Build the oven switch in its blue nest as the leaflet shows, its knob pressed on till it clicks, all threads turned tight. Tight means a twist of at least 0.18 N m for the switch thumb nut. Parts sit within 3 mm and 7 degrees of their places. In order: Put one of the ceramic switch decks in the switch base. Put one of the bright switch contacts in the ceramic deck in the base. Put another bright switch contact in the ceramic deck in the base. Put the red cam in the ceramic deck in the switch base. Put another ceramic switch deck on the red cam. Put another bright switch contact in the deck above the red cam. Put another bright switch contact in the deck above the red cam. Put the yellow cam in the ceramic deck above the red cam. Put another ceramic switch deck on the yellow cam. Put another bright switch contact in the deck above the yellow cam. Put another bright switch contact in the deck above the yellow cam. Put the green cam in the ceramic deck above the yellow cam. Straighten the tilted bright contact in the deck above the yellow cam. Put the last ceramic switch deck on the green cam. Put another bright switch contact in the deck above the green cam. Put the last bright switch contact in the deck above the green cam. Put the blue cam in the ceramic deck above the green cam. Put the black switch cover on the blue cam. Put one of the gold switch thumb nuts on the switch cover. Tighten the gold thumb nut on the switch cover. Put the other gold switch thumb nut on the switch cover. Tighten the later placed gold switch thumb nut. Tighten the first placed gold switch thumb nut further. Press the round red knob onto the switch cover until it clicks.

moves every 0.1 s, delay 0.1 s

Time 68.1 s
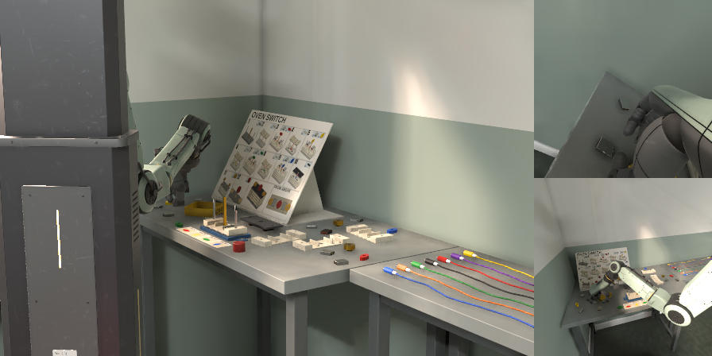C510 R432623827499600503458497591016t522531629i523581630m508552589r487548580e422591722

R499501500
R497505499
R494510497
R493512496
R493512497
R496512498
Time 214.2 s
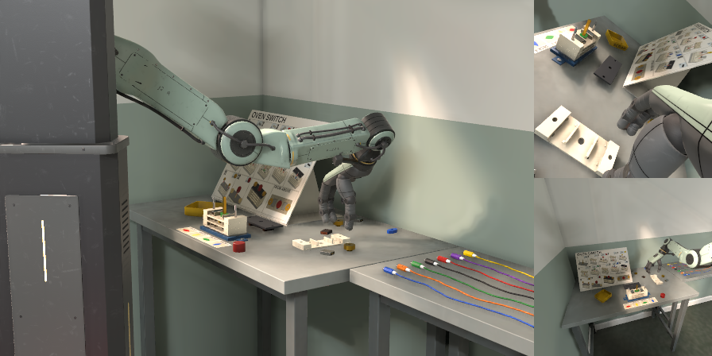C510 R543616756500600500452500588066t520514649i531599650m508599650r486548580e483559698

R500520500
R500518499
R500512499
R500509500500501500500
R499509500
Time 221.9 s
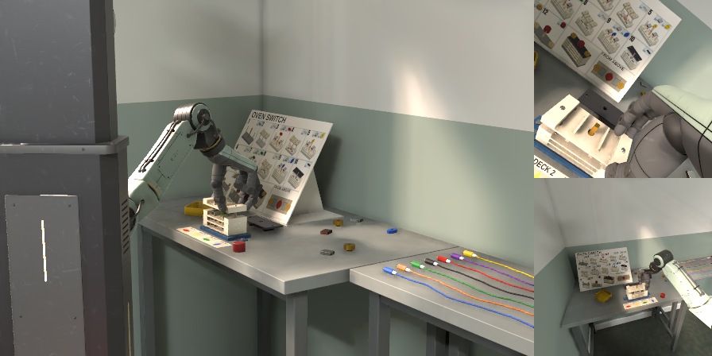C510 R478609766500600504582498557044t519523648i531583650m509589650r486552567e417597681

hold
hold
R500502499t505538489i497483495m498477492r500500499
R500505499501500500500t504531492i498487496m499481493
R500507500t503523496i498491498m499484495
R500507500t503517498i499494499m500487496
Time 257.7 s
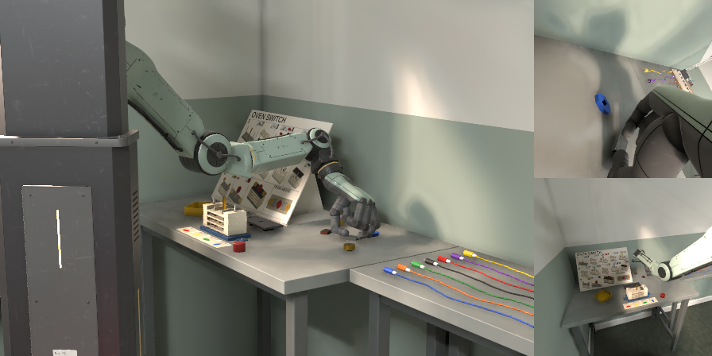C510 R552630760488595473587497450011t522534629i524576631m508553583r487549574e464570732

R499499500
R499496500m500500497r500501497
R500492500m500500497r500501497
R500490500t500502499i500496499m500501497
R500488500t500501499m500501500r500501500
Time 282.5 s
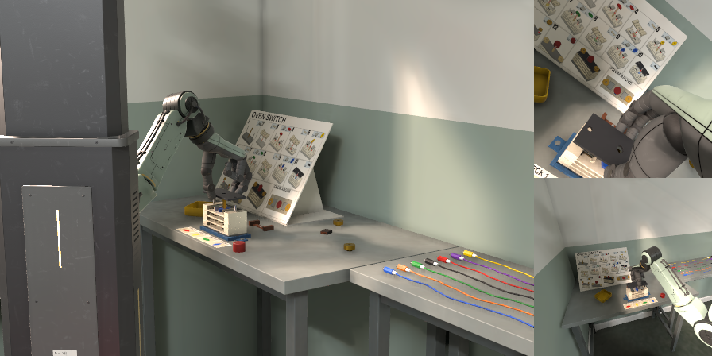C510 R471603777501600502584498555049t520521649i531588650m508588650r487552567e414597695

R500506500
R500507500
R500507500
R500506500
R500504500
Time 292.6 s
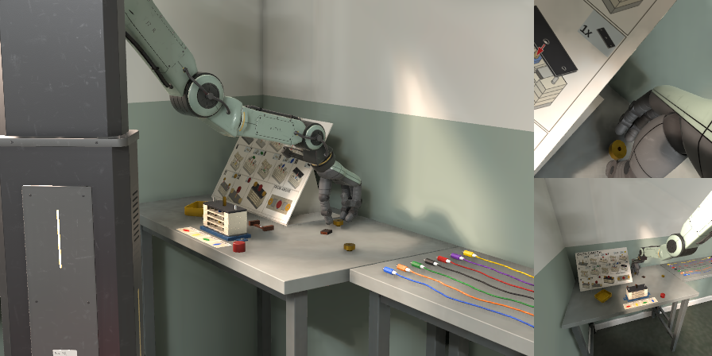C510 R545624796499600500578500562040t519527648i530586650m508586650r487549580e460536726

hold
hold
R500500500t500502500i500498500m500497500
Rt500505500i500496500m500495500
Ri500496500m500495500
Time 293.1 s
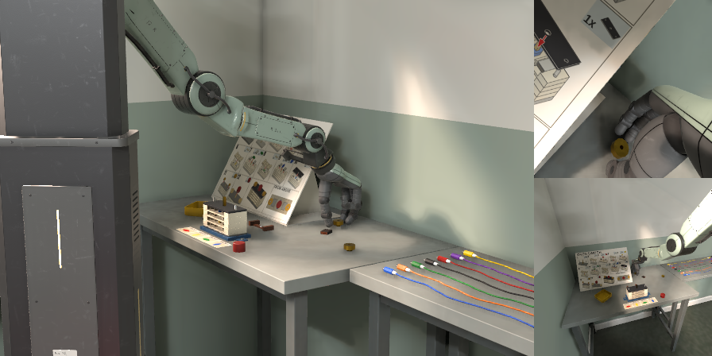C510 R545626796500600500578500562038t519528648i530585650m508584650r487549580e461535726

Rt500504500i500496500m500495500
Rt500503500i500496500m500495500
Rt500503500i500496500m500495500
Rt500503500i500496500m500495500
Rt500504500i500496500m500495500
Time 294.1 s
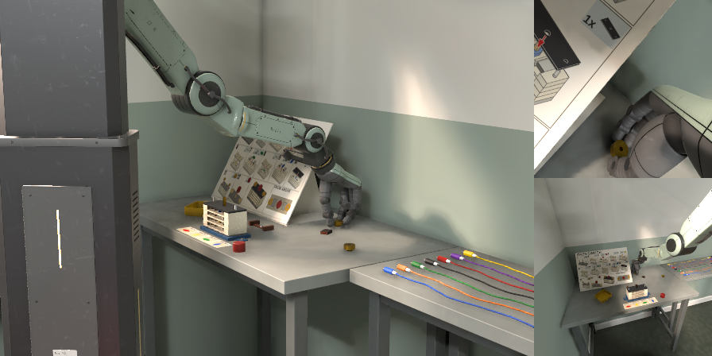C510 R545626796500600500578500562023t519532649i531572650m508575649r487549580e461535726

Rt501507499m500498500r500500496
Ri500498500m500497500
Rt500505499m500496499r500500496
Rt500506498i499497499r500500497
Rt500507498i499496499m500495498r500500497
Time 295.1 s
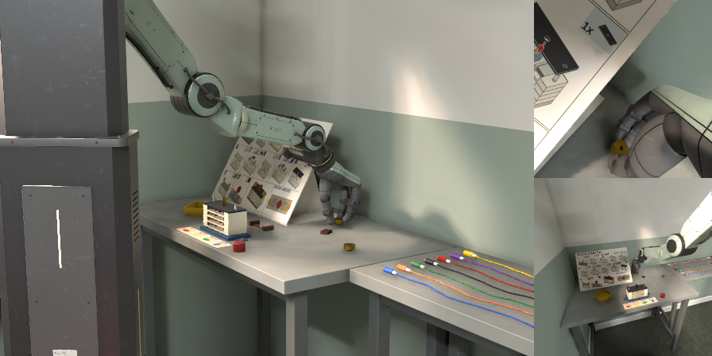C510 R545624796500600500578500563020t520535648i531573650m509574650r487550570e460536725

R480491490500488500500t501508498r500501498
R471489486500481500500t501509498i500496499m499495498r500501498
R466488483500476500500t501510498m499494498
R465487483500473500500r500501500
R467488485500473501500i499496499
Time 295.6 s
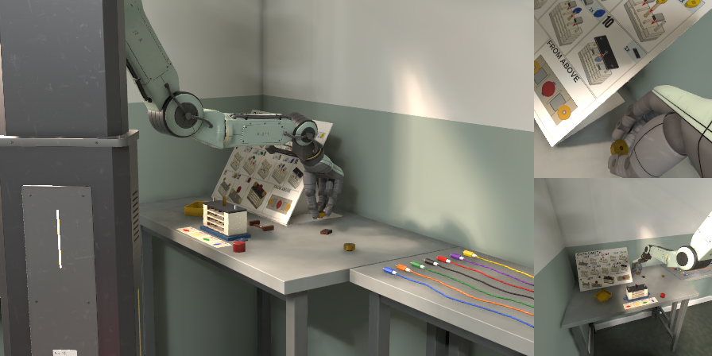C510 R531618789501600500554500584019t520535648i531573650m508574650r487551567e449546715

R469489485500473501500
R470489485500473501500
R470489486500473501500
R470490486499473501500
R470489486499473501500
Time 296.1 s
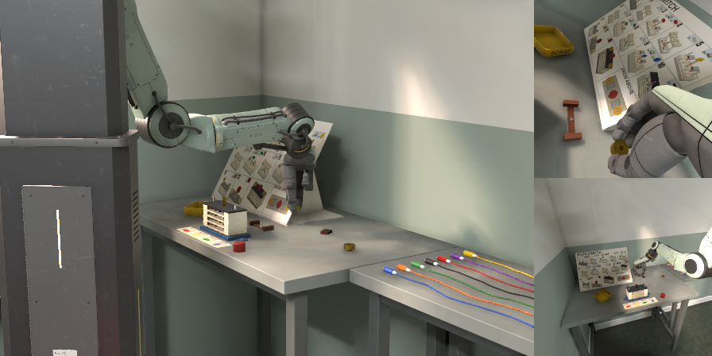C510 R514611781501600501506499600019t520535648i531573650m508574650r487552568e443550707

R470489486499473502500
R470489485499473502500
R470489485499473501500
R468489485499473501500
R466488484499474502500
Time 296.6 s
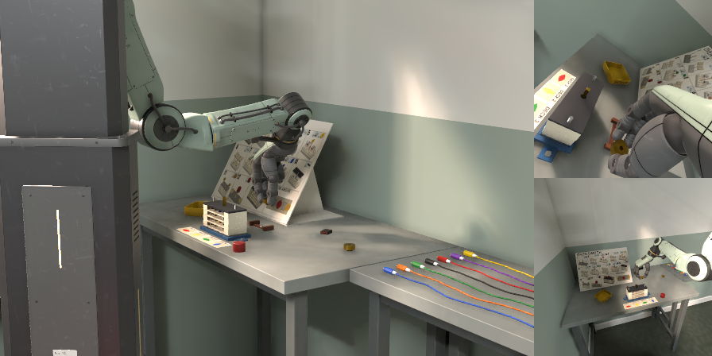C510 R497605773501600500456500590019t520535648i531573650m508574650r487552568e440551705

R465487483499474502500
R468489485499477501500
R476495489499484501500
R485500493499491501500
R494501497500496501500
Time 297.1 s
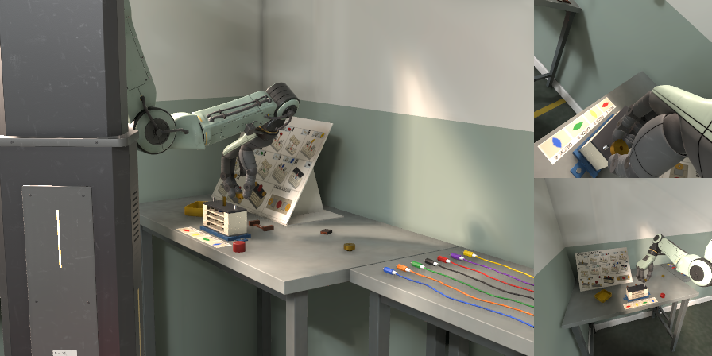C510 R481600765501600500425501566019t520535648i531573650m508574650r487552568e435553704

hold
hold
R497505500502500501500
R494509500504500501500
R495508499
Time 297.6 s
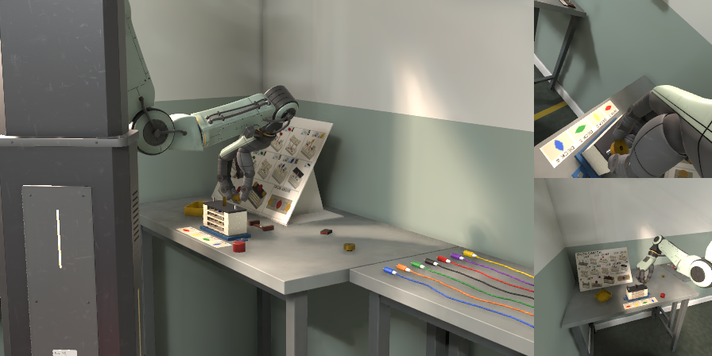C510 R480602765499600502424498564019t520535648i531573650m508574650r487552568e435553703

R498505499
R500503500
R500503500
R500504500
R500505500
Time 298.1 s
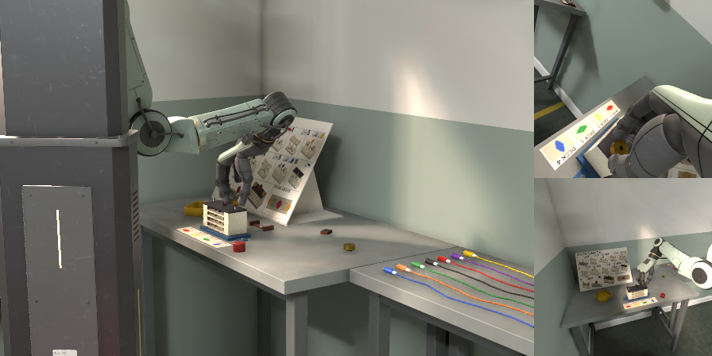C510 R479605765499600504424497565019t520535648i531573650m508574650r487552568e433554702

R500504500
R500504500
Rt500510498m500494497
hold
hold
R500501500498519500500
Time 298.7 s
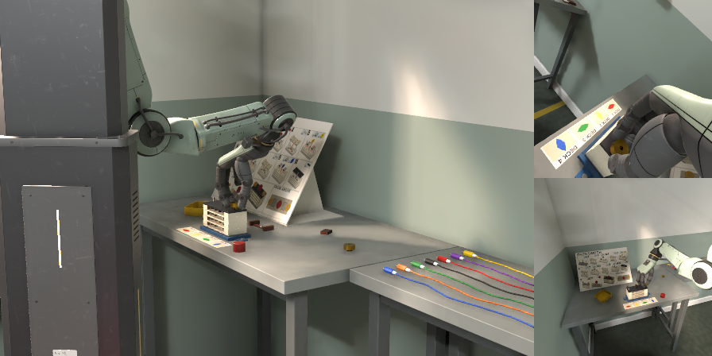C510 R479606765499600504424497565019t520535649i531573650m508574650r487552568e433554702

R500501501496539500500
R500500500497545500500
R500501500499544500500
R500501500500543500500
R500500499501539499500
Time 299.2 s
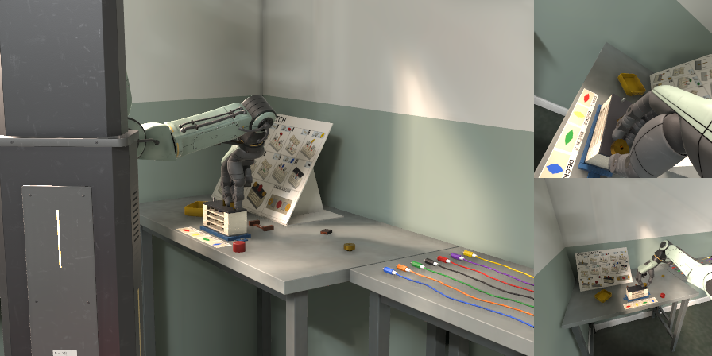C510 R479606765499600499474501597019t519536649i531573650m508574649r487552568e419557693

R500501499501534499500
R500501499500532499500
R500500499500531499500
R500500500501529499500
R500500500501527500500
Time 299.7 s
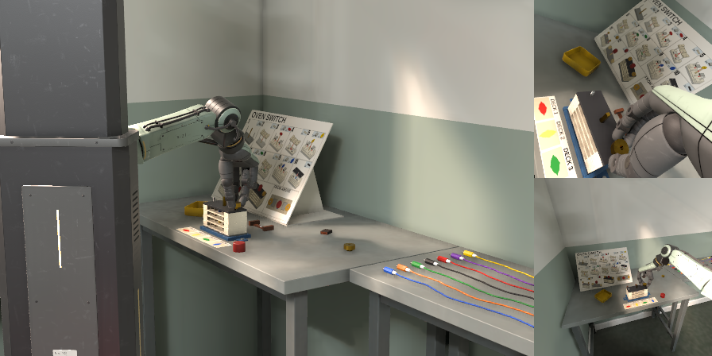C510 R479606765499600500538501592019t519536649i531573650m508575649r487552568e404558683

R500500499500525500500
R500501499500525499500
R500500500500525499500
R499500500500525500500
R500501500500525500500
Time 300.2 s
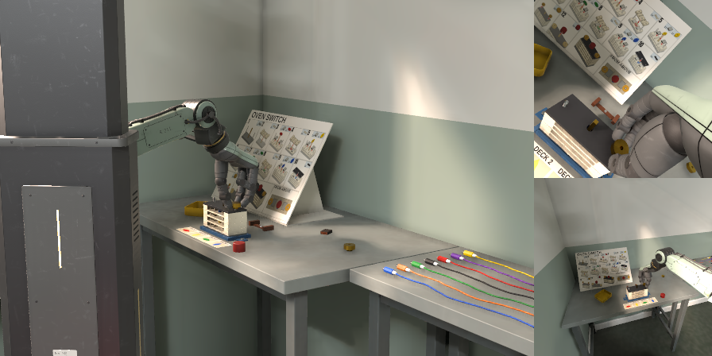C510 R479606765500600501578500563019t519536649i531573650m508575649r487552568e401557678

R500501500500525500500
R499500500500526500500
R499500500499529500500
R500501500499531501500
R500501500500532501500
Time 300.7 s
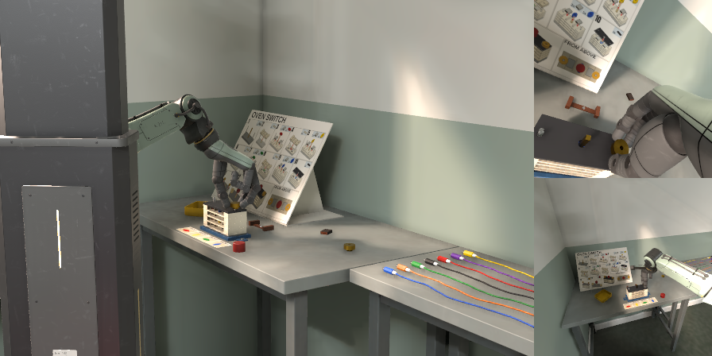C510 R479606765500600501598499518019t519536649i531573650m508575649r487552568e406557681

R499500500500536500500
R499501501500540500500
R500501501499540501500t501507498m500494498
R499500501499525501500t500502500i500499500m500498500
Rt500499500i500501500m500501500
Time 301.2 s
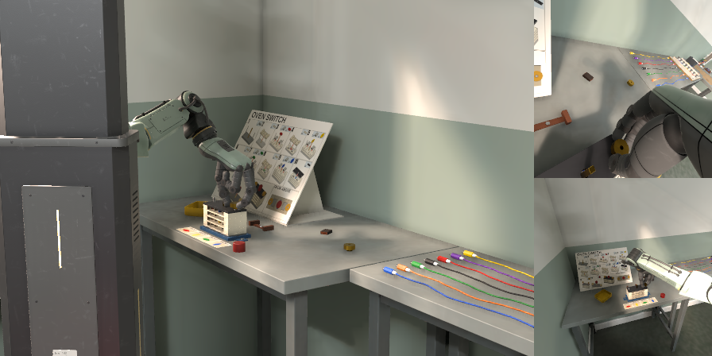C510 R479606765501600501587500450019t519536649i531573650m508575649r487552568e414557698

R499500500500501501500
Rt500499500i500501500
Rt500499500m500500499
Rt500497500i500503500m500502500
Rm500503500
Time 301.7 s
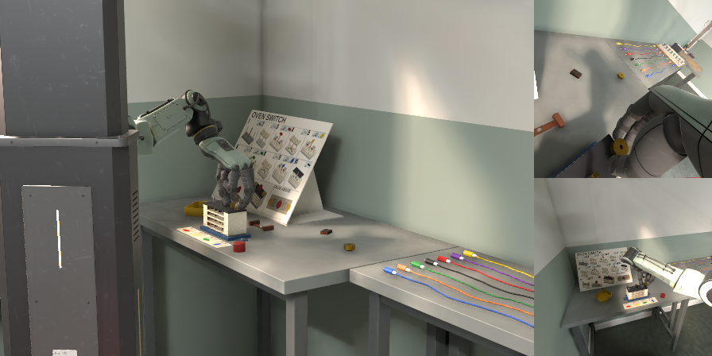C510 R479606765500600500583500444023t519534649i531576650m508577650r487552568e415557701

hold
R500500500i500502500m500501500r500499502
Rt500501500r500498506
Rr500499506
Rr500499507
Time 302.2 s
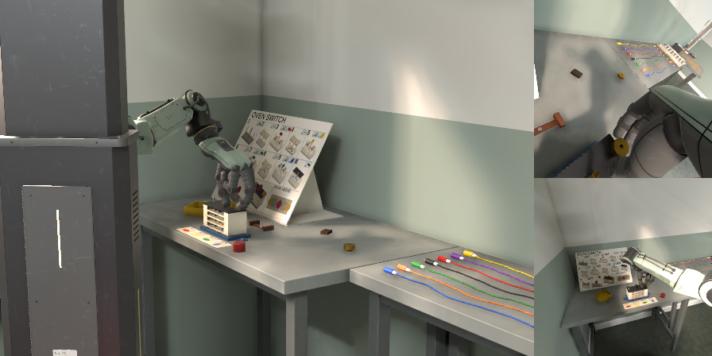C510 R479607765500600500583500444029t519532649i531579650m508580650r487551570e415557701

Rr500499506
Rr500498505
R500500500500497500500t500499500i500501500m500501500
R500500500500481500500i500502500
R500500500500465500500m500501500
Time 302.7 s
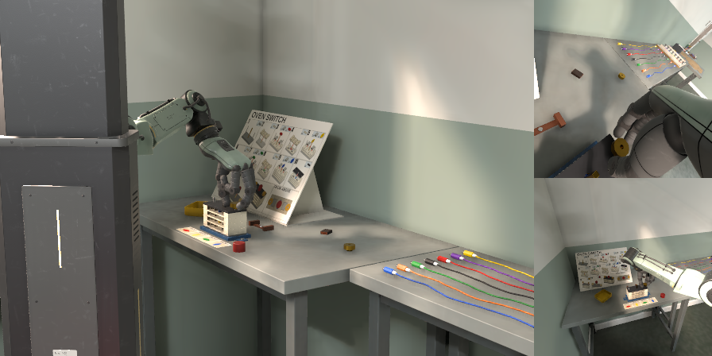C510 R479607765500600500584500445028t519532649i531580650m508580650r487548579e415557700

R499500498500460500500
R499499498501463499500
R500500499501466499500
R500500500501467500500
R500500500501470500500
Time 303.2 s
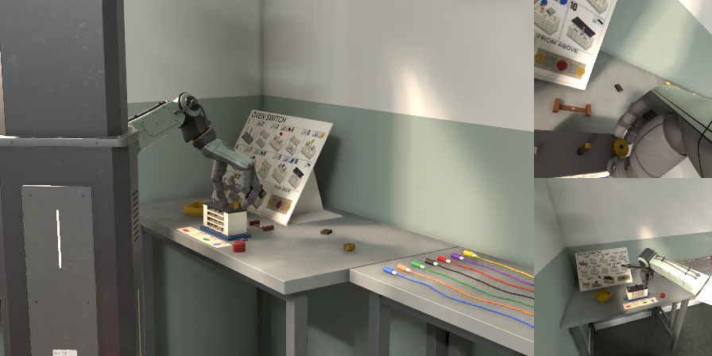C510 R479607765500600500600500509030t519532649i531581650m508581650r487548580e407558683

R500500499501473499500
R500500499500474499500
R500500500500475500500
R501500500501475500500
R501500500501475500500
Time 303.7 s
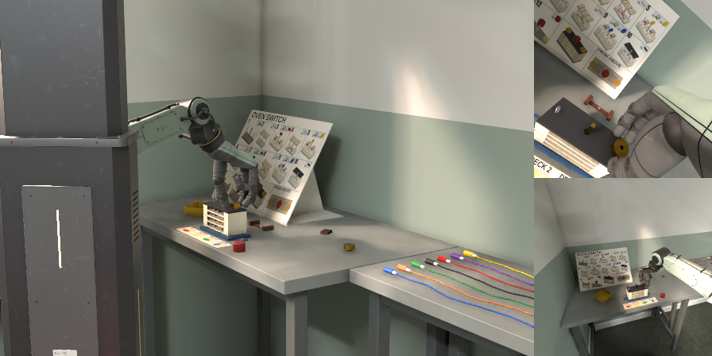C510 R478607765500600500582500558030t519532649i531581650m508581650r487548580e402557678

R500500499500475500500
R500500499500475500500
R501500500500475500500
R501500500500473500500
R500501500500471500500
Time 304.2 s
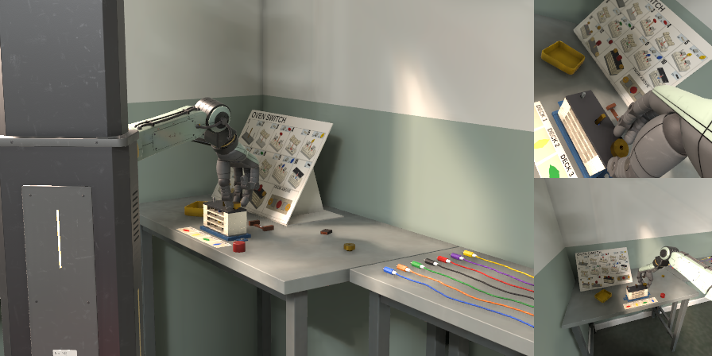C510 R479606765500600500546500589030t519532649i531581650m508581650r487548580e403557682

R501500500500470500500
R501500499499468500500t500503500i500496500m500498500
R500500499499463501500t500506500i500494500m500495500
R500500500499459501500i500494500
R501500501499456500500t500502500i500494500m500495500
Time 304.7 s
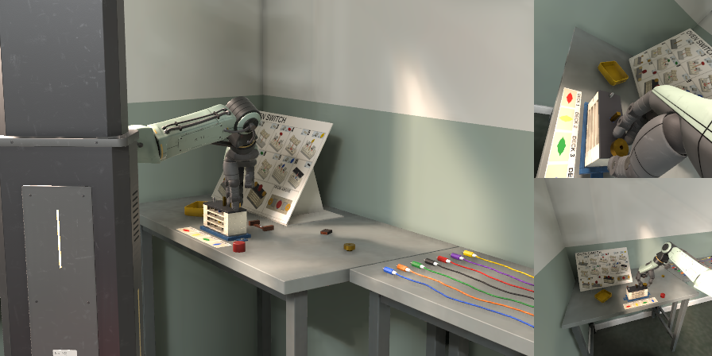C510 R479607765500600500486500599025t519534649i531578650m508579650r487548580e415558691

R501500501499453500500t500500499i500494500m500495500
R501500501499458501500i499499499m500495500
R500500500499477501500t500504499i499496499m500500499
R500500499499500501500t500508499i499495498m500500499r500501497
R499500498499525500500t500507499m500501500r500500496
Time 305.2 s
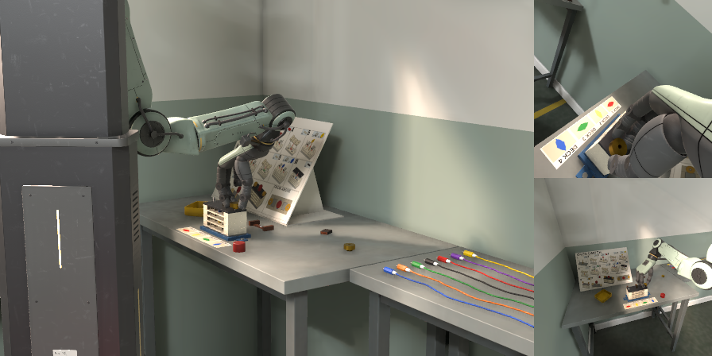C510 R479607765500600500425500566020t520534649i531575651m508573650r487548580e433554702

R499500499499542500500
R499500499500546500500m500499500r500500497
R499500500501544500500t503505499m500498499r500501497
R499500500501541499500r500501497
R499500500500536499500t503506499r500501498
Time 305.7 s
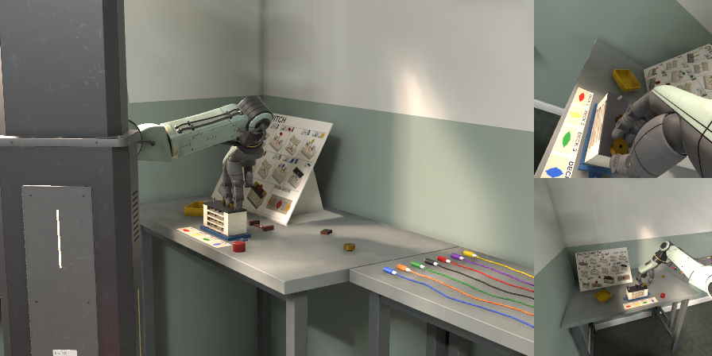C510 R479607765499600500483500598019t518536649i532574650m508574650r487549574e417557692

R499500500500533500500r500501498
R499500500500531500500
R499500500500529499500
R499499501500527499500
R499499501500526499500
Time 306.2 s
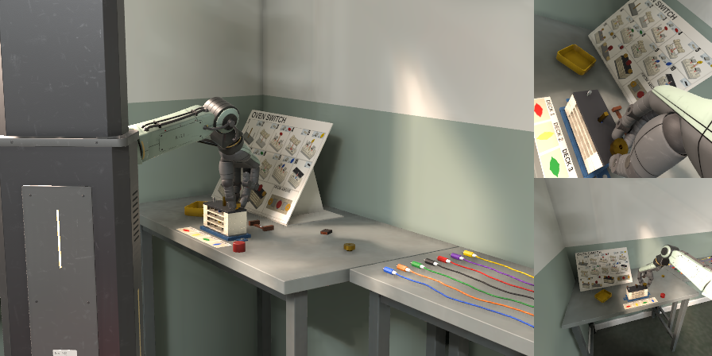C510 R479607765499600500543501590019t518536649i532574650m508574649r487550571e403557683

R499500501500526499500
R499500501500526499500
R499499501500525499500
R499499501500525499500t504506499
R499500501500526500500
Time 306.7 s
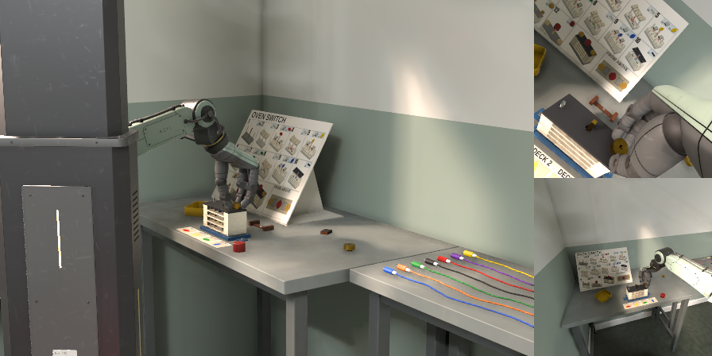C510 R479607765499600500580500559019t518536649i532574650m508574650r487550571e401557678

R499500501500526500500
R499499502500527499500
R499500502500530499500
R499500502500532500500
R500499502499534500500
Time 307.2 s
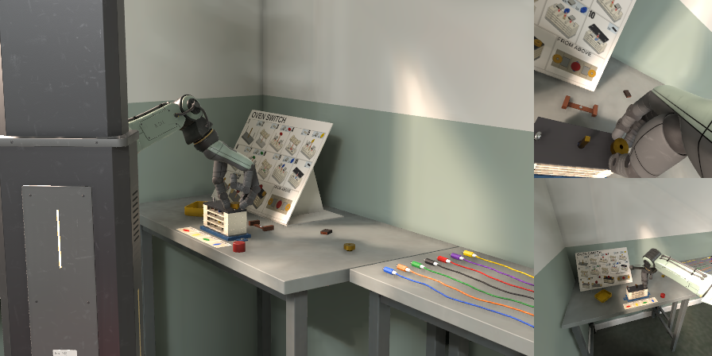C510 R479607765500600501599500512019t519536649i532574650m508574650r487550571e406558682

R500500502499538500500
R500500502499542500500
R500499502499534500500t501503500i499497500m500499500
R500499502499517500500t500499500i500500501m500500501
Ri500501500m500501500
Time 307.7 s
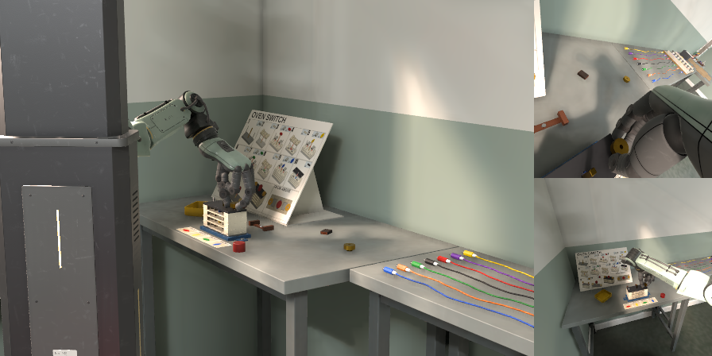C510 R479607765501600501585500447019t519536649i532575651m508575650r487550571e415557699

hold
Rt500499500i500501499m500501499
Ri500501500m500501500
Rt500496500i500504500m500504500
Rt500497500m500504500
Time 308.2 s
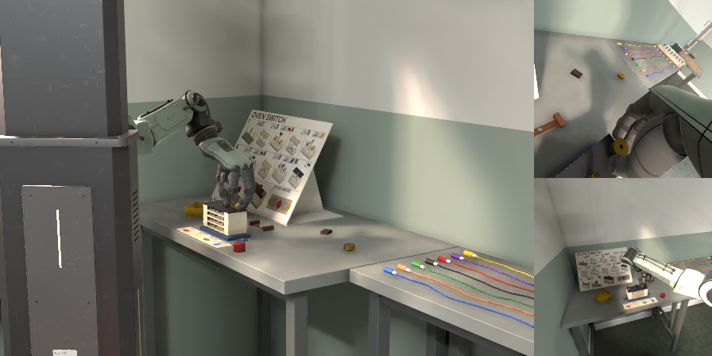C510 R479607765500600500583500444023t519535649i532577650m508577650r487550571e415557701

hold
Rr500499504
Ri499500500m500499500r500499506
Rt500501500i499500499m500499500r500499506
Rr500499504
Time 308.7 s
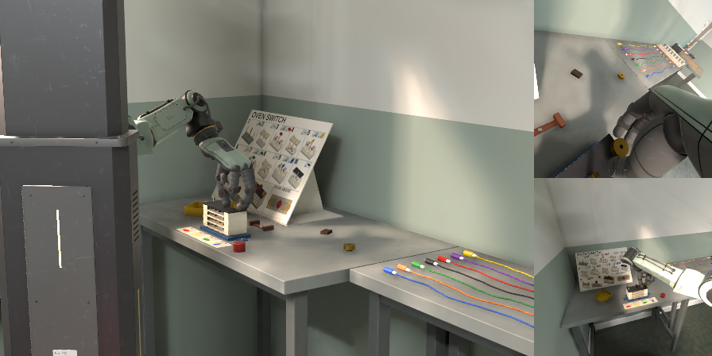C510 R479607765500600500583500444029t519532649i532580651m508580650r487549575e415557701

hold
Rr500500502
R500500500500490500500t500498500i500501500m500502500r500500501
R500500500500472500500
R499500498500461500500
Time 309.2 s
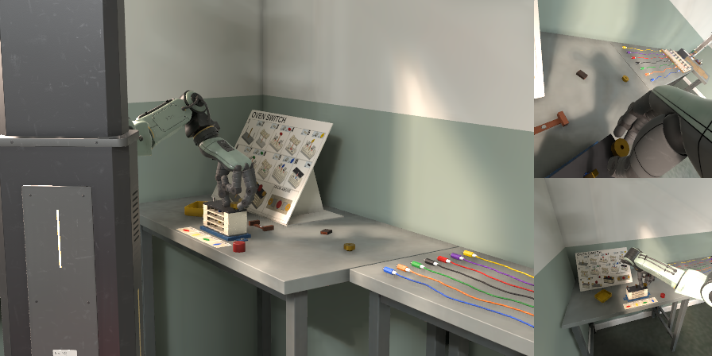C510 R479607765500600500589500454030t519532649i531581650m508580650r487548580e415557699

R499500498501461500500
R499500499501464500500
R500500500500467500500
R501500500500469499500
R500500500501472499500
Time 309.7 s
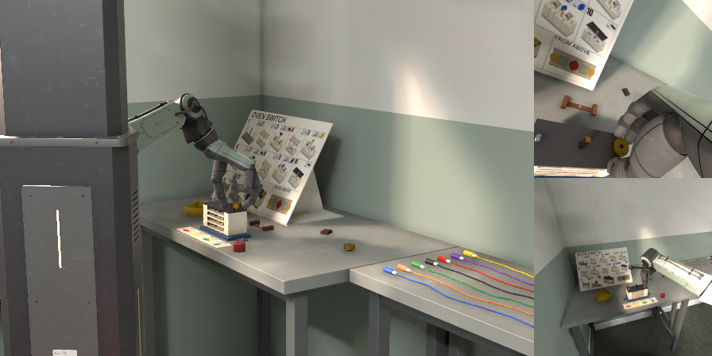C510 R479607765499600499598501521031t519531649i531581650m508581650r487548580e406558682

R500499499501474500500
R500500499501475500500
R500500500501475500500
R500500500500475500500
R501500499500475500500
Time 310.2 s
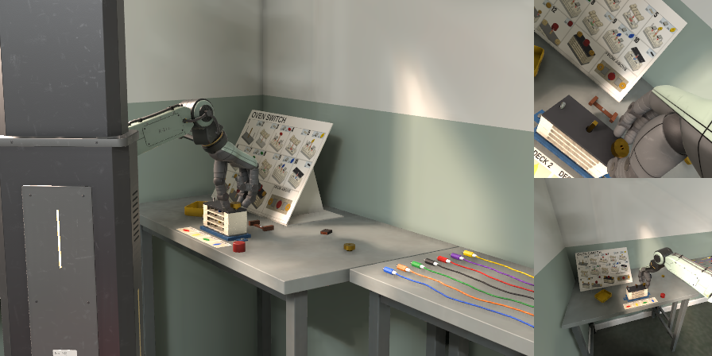C510 R478607765500600500576500565031t519531649i531581650m508581650r487548580e401557678

R501500499500475500500
R500500499500475500500
R500500500500473500500
R501501500500471500500
R501500500500470500500
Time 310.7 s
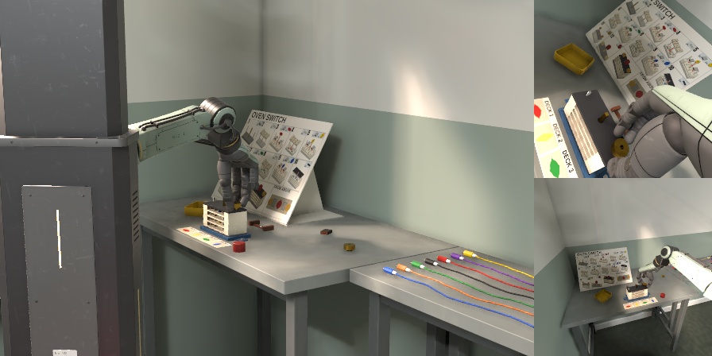C510 R479607765500600500535500593031t519531649i531581650m508581650r487548580e403557683

R500500500500470501500t501502500
R500500500500466501500t501506500i500497500m500496500
R501500500499461500500t500506500i500496500m500495500
R501500500499458500500t500506500i500496500m500495500
R501500500499455501500t500500499i500496500m500495500
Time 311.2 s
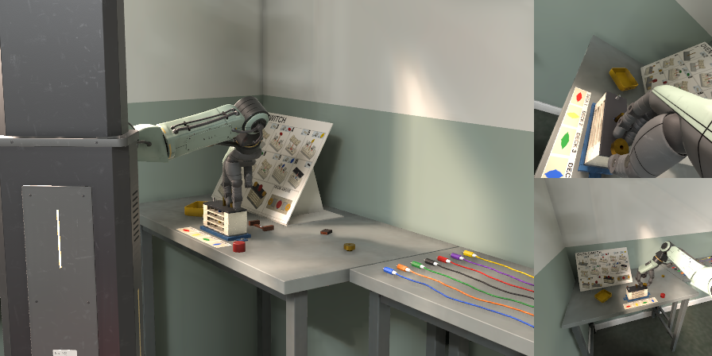C510 R479607765501600500471500596023t520535649i531578650m508577650r487548580e417557692

R501500500499453501500i500496500m499500500
R500500501499466501500i500496501m500501500
R499500500499487501500t500504499i499499499m500498499
R499500499499513500500t500506499i499499499m500497499r500500497
R499500499499536500500r500500496
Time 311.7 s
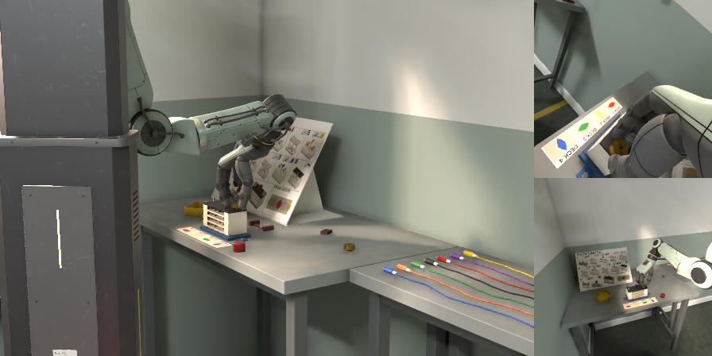C510 R479607765500600500427500568021t520535648i531576650m508575650r487548580e433554703

R499500499500546500500
R499500499500546500500t502504500r500501497
R499500500500543499500
R499500500500539499500t502504499i500497499r500501498
R499500500501534499500t502505499m500498499r500501498
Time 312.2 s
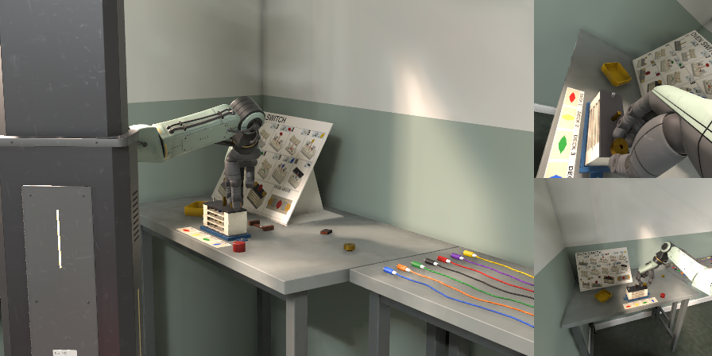C510 R479607765499600499497501600021t519536649i531576650m508575649r487549574e415558691

R499500500501532499500r500501498
R499500500500531499500r500500498
R499500501500529499500
R499500501501527499500
R499499501501526499500
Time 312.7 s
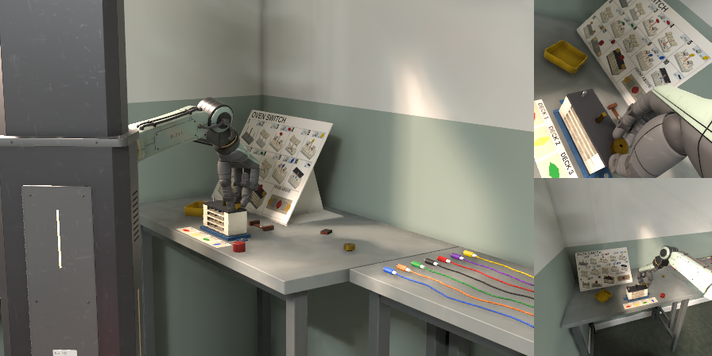C510 R479607765499600500552501585020t519536649i531576650m508575649r487550571e403557682

R499499501500526500500
R499500501500526500500
R499500501500525499500
R499499501500525499500
R499499501500526499500
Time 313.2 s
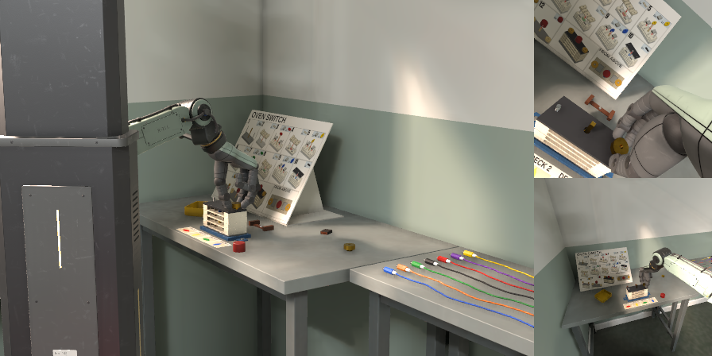C510 R479607765499600500586500552020t519536649i531576650m508575649r487550571e402557678

R500500501500527500500
R500500501500529500500
R500500501500531500500
R500499502500533499500
R500500502499536500500
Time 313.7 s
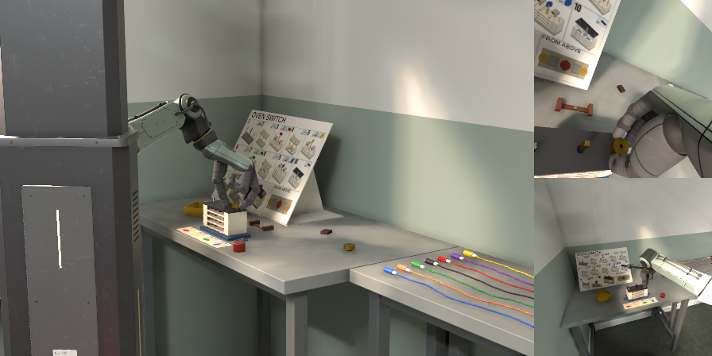C510 R479607765499600501600501500020t519536649i531576650m508575649r487550571e407558683

R500500502499540500500t503505499i499497499
R500499501499540500500t502503500i499498500
R500499501500526500500t501501500i500499500m500499500
R501499501500510500500t499500500i501500500m500501500
Rt500499500i500501500
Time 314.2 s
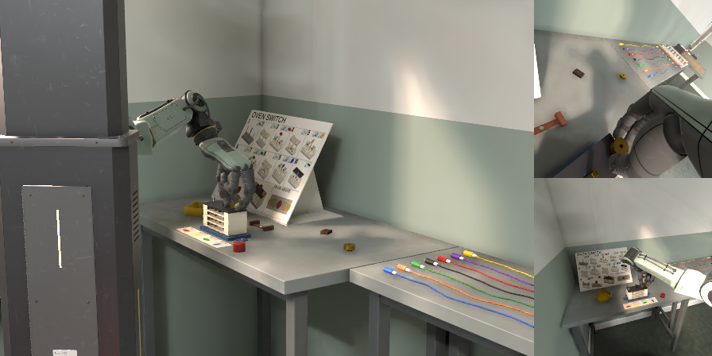C510 R479607765500600501583501444021t519536649i531577650m508576650r487550571e415557699

Rm500501500
R500500501t500499500i500502500m500501500
Rt500498500m500502500
hold
hold
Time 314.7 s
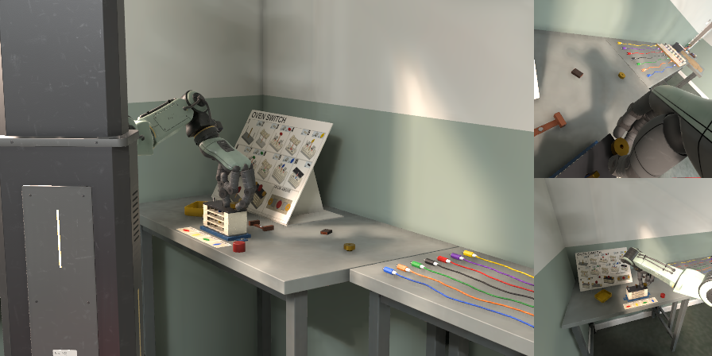C510 R479607765500600501583500444026t519533649i531579650m508578649r487550571e415557700

Rm500501500r500499503
Rr500499506
Rt501500500r500499506
Ri499501500m500501500r500500504
Rr500500503
hold
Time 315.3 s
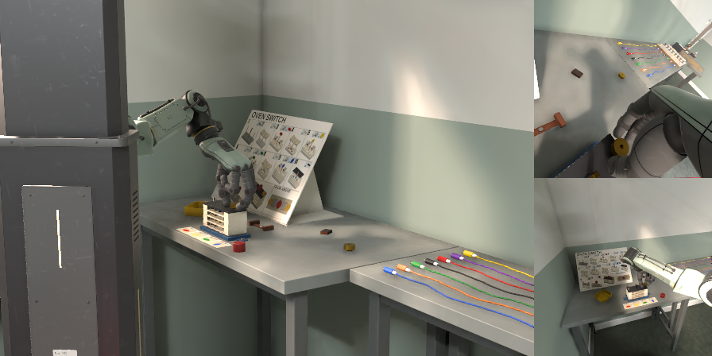C510 R479607765500600501583500444027t519533649i531579650m508579649r487549578e415557700

R500500500500497500500t500499500i500501500m500501500
R500500500500481500500t500498500i500501500
R500500499500465500500m500501500
R499500498500460499500
R499499498500463499500
